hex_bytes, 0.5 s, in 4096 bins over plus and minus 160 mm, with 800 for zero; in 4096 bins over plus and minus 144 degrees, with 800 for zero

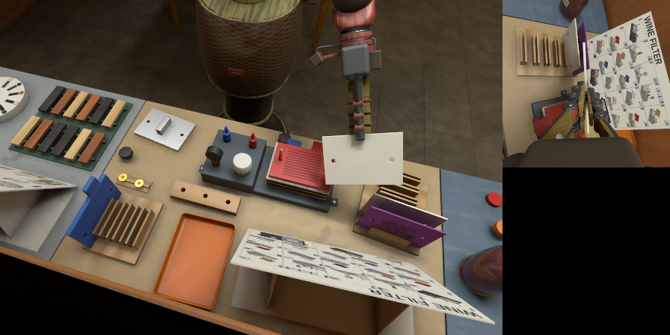R 247 536 403, 17 73 -66, -37 -57 -73, 3. Base. Camera 785, 1 87 50, 100 -2 0

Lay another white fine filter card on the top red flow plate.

62973E7CA703796796FF9800800800
